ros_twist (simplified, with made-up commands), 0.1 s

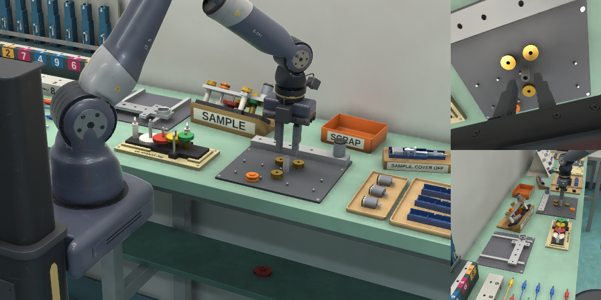R 414 -300 61, 0 0 -100, -1 -100 0, 28. Base. Camera -1055 -851 782, 82 39 -42, 44 -90 1

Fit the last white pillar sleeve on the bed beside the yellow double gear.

twist: {linear: {x: 0.002, y: 0.015, z: -0.005}, angular: {x: 0.00, y: 0.00, z: 0.00}}
gripper: {position: 0.028}
cmd_vel: {linear: {x: 0.000, y: 0.000}, angular: {z: 0.00}}
